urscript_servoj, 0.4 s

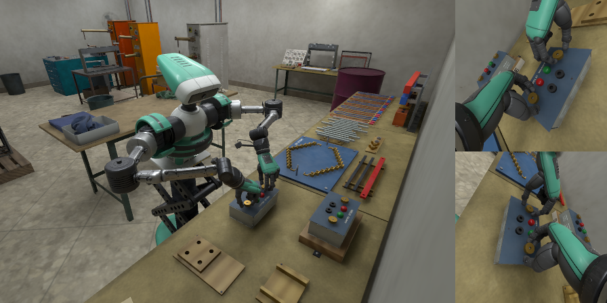R joints 104 59 -90 106 107 -58 -27, 515 -138 85, 0 -1 -100, 35 94 -1, 29, tips 15 26 124, 24 70 125, 6 70 125, -10 40 57, -22 41 51. L joints 106 38 -91 114 65 -65 52, 511 0 86, 0 0 -100, -86 50 0, 31, tips 15 -24 124, 23 -70 126, 6 -70 125, -10 -39 63, -21 -40 57. Torso joints 174. Base. Camera 936 -762 721, -56 68 -48, 78 63 -1
servoj([1.8228, 1.0339, -1.5667, 1.8456, 1.8735, -1.0210, -0.4784]) # right
rq_move(178) # right
set_thumb([0.015, 0.026, 0.124]) # right
set_index([0.024, 0.070, 0.125]) # right
set_middle([0.006, 0.070, 0.125]) # right
set_ring([-0.010, 0.040, 0.057]) # right
set_little([-0.022, 0.041, 0.051]) # right
servoj([1.8541, 0.6600, -1.5937, 1.9876, 1.1285, -1.1304, 0.9147]) # left
rq_move(173) # left
set_thumb([0.015, -0.024, 0.124]) # left
set_index([0.023, -0.070, 0.126]) # left
set_middle([0.006, -0.070, 0.125]) # left
set_ring([-0.010, -0.039, 0.063]) # left
set_little([-0.021, -0.040, 0.057]) # left
set_torso([0.174])
set_base([0.000, 0.000, 0.0000])

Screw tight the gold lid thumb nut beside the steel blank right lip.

servoj([1.7576, 0.7590, -1.4837, 1.4330, 2.1715, -1.5205, -1.3938]) # right
rq_move(183) # right
set_thumb([0.015, 0.029, 0.124]) # right
set_index([0.024, 0.071, 0.125]) # right
set_middle([0.006, 0.071, 0.126]) # right
set_ring([-0.010, 0.040, 0.067]) # right
set_little([-0.022, 0.039, 0.059]) # right
servoj([1.8581, 0.3853, -1.5889, 1.8745, 1.0056, -1.7039, 1.7848]) # left
rq_move(199) # left
set_thumb([0.015, -0.028, 0.124]) # left
set_index([0.023, -0.064, 0.126]) # left
set_middle([0.006, -0.065, 0.125]) # left
set_ring([-0.010, -0.040, 0.066]) # left
set_little([-0.021, -0.039, 0.059]) # left
set_torso([0.173])
set_base([0.000, 0.000, 0.0002])
